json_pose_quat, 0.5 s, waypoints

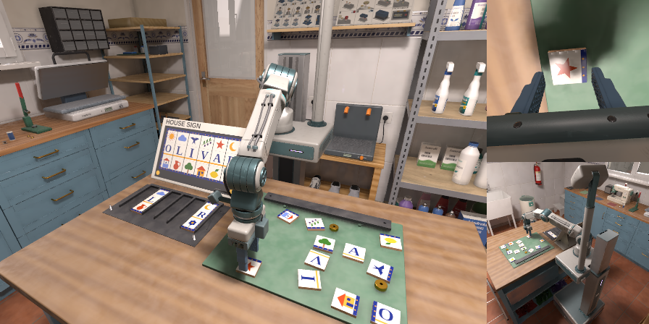R 725 195 50, 0 1 -100, -100 -6 0, 57. Base. Camera 1148 423 531, -79 -44 -43, -47 88 -3
{"arm": {"position": [0.725, 0.195, 0.050], "rotation": [0.003, -0.730, 0.684, 0.002], "gripper": 0.057}, "base": [0.000, 0.000, 0.000]}

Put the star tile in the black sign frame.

{"arm": {"position": [0.724, 0.193, 0.022], "rotation": [0.004, -0.729, 0.685, 0.001]}}
